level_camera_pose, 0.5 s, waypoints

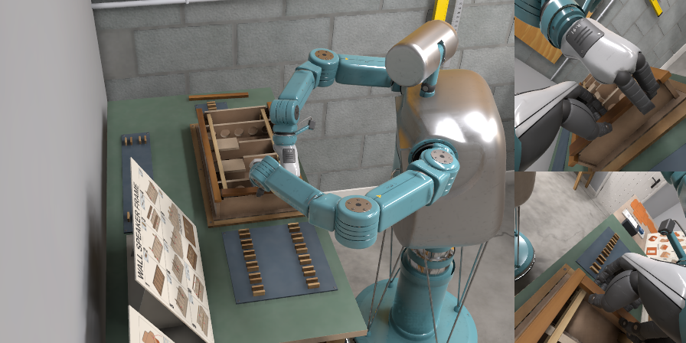R 90 1116 1378, -11 98 19, 15 20 -97, 13, tips 15 32 124, 22 60 125, 4 61 125. L 9 1107 1365, -11 97 22, 15 24 -96, 14, tips 15 -32 124, 22 -60 125, 4 -60 125. Base. Camera 1197, 0 61 79, 100 -1 0
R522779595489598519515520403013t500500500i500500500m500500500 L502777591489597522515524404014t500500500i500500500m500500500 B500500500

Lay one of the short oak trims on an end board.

R521780595498600500516500401000t503524491i499484494m500493498 L501779592498600503516503401001t502480493i499511496m500508496
